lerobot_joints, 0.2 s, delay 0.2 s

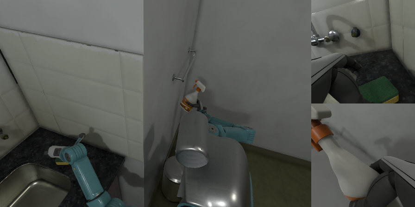R joints -49 30 57 120 123 29 41, 344 -676 811, 98 -17 11, -16 -99 -6, 50, tips 14 14 124, 20 78 125, 3 79 125. L joints 101 12 -33 66 27 -78 57, 831 132 913, 32 -40 -86, -91 -38 -16, 79, tips 15 0 124, 21 -94 125, 4 -94 125. Torso joints 51. Camera 232 496 1692, 25 -74 -63, -94 -35 4
{"right_j1.pos": -49.2, "right_j2.pos": 30.5, "right_j3.pos": 56.6, "right_j4.pos": 120.0, "right_j5.pos": 122.6, "right_j6.pos": 29.0, "right_j7.pos": 41.1, "right_grip.pos": 52, "right_thumb_x.pos": 14.0, "right_thumb_y.pos": 13.7, "right_thumb_z.pos": 124.1, "right_index_x.pos": 20.0, "right_index_y.pos": 78.4, "right_index_z.pos": 125.3, "right_middle_x.pos": 3.0, "right_middle_y.pos": 78.7, "right_middle_z.pos": 124.9, "left_j1.pos": 100.6, "left_j2.pos": 11.6, "left_j3.pos": -33.3, "left_j4.pos": 65.7, "left_j5.pos": 26.5, "left_j6.pos": -77.8, "left_j7.pos": 57.1, "left_grip.pos": 83, "left_thumb_x.pos": 14.8, "left_thumb_y.pos": 0.5, "left_thumb_z.pos": 123.8, "left_index_x.pos": 21.0, "left_index_y.pos": -93.8, "left_index_z.pos": 125.2, "left_middle_x.pos": 4.0, "left_middle_y.pos": -93.8, "left_middle_z.pos": 125.0, "t1.pos": 51.2}

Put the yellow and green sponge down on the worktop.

{"right_j1.pos": -43.5, "right_j2.pos": 29.5, "right_j3.pos": 80.7, "right_j4.pos": 112.2, "right_j5.pos": 113.1, "right_j6.pos": -5.7, "right_j7.pos": 54.0, "right_grip.pos": 37, "right_thumb_x.pos": 19.3, "right_thumb_y.pos": 42.7, "right_thumb_z.pos": 118.1, "right_index_x.pos": 20.2, "right_index_y.pos": 58.3, "right_index_z.pos": 121.5, "right_middle_x.pos": 3.8, "right_middle_y.pos": 65.7, "right_middle_z.pos": 120.6, "left_j1.pos": 98.9, "left_j2.pos": 18.3, "left_j3.pos": -30.3, "left_j4.pos": 87.2, "left_j5.pos": 30.4, "left_j6.pos": -94.0, "left_j7.pos": 61.8, "left_grip.pos": 82, "left_thumb_x.pos": 15.1, "left_thumb_y.pos": 0.3, "left_thumb_z.pos": 123.6, "left_index_x.pos": 21.0, "left_index_y.pos": -94.3, "left_index_z.pos": 125.1, "left_middle_x.pos": 4.0, "left_middle_y.pos": -93.6, "left_middle_z.pos": 125.0, "t1.pos": 50.6}
